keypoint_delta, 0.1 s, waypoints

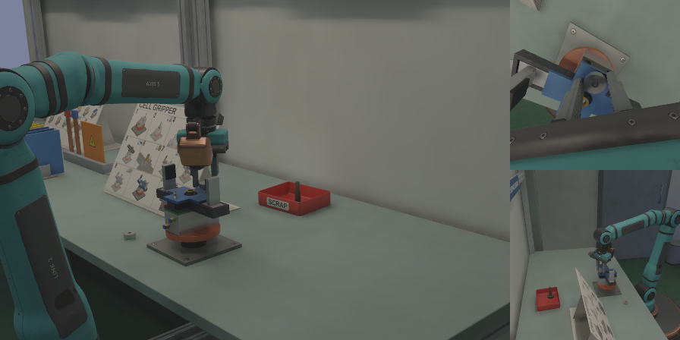R -132 433 1504, 0 100 0, 99 0 -14, 34. Camera 584, -1 26 96, 100 4 0

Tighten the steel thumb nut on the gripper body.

R500500500501499480499499519
